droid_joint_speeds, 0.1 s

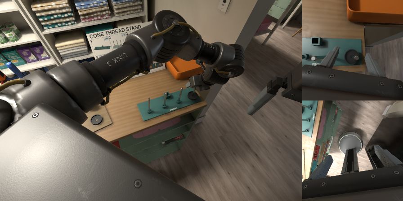R joints 132 24 -91 130 -76 39 -160, 363 -137 1269, 0 0 -100, 0 -100 0, 110. L joints 91 -9 -118 60 -76 -14 21, 656 78 980, 40 32 -86, 63 -78 0, 69. Torso joints 838. Base. Head 29 54. Camera 114 35 1524, 51 29 -81, 49 -87 0

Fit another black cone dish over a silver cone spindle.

[-0.02, 0.00, -0.01, 0.02, 0.01, -0.03, 0.02, 0.00, 0.51, 0.23, -0.34, 0.68, 0.11, 0.41, 0.41, 0.35, 0.012, 0.000, 0.000, 0.00, 0.00, 0.00]
